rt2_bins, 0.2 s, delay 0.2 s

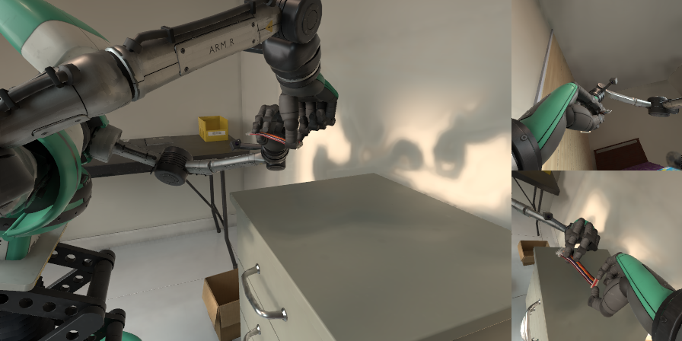R 552 -280 151, 8 12 -99, 69 71 14, 7, tips 18 31 107, 18 61 108, 7 44 72, -10 41 64, -21 40 58. L 510 -214 167, -50 -87 -5, -9 11 -99, 0, tips 15 -39 125, 25 -51 126, 6 -54 125, -9 -41 61, -21 -40 55. Camera 327 -725 263, 30 91 -30, 95 -32 -2

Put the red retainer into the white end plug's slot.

0 130 129 128 127 126 135 239 128 128 128 128 128 128 128 128 128 128 128 128 128 128 128 128 128 128 128 128 128 255 128 128 128 128 128 128 128 128 128 128 128 128 128 128 128
